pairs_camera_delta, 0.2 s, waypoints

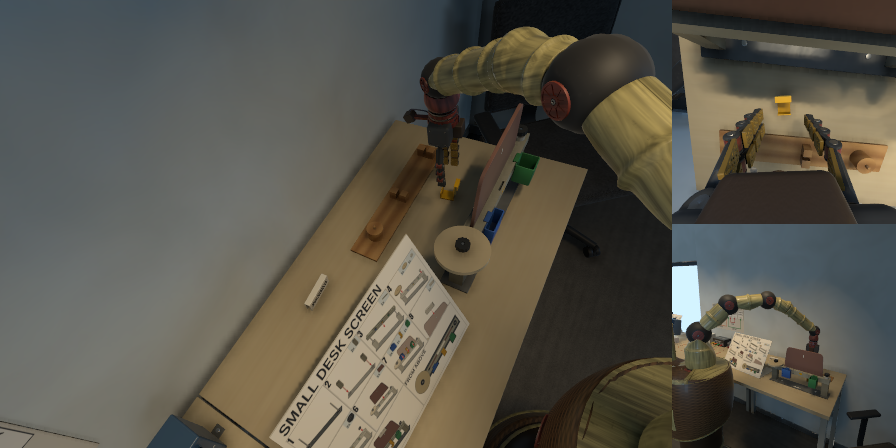R 287 -142 1066, 24 59 77, -39 79 -47, 66. Base. Camera 929, -18 -57 -80

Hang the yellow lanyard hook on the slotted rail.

position x=+3 y=+12 z=+17 rotation rx=-0.2 ry=-0.3 rz=-0.4 grip=-20 | base forward=+0 left=+0 turn_left=+0.0
